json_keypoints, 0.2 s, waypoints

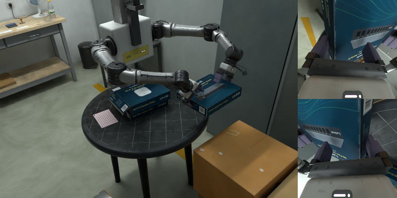R 647 -18 949, 0 54 -84, 0 -84 -54, 94. L 647 202 950, 0 -54 -84, 1 -84 54, 94. Base. Camera 1482 -880 1724, -70 47 -54, 61 79 -9
{"right": {"points": [646.8, -83.6, 1049.5, 646.7, 29.4, 979.7, 646.5, -66.3, 917.8]}, "left": {"points": [647.0, 267.5, 1050.3, 647.2, 154.5, 980.5, 646.0, 250.2, 918.6]}, "base": [0.0, 0.0, 0.000]}

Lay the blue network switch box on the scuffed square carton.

{"right": {"points": [646.1, -76.5, 1050.7, 646.1, 39.1, 985.3, 646.2, -54.2, 919.8]}, "left": {"points": [646.2, 258.8, 1051.0, 645.8, 143.3, 985.5, 645.6, 236.6, 920.0]}, "base": [11.6, 0.1, 0.000]}
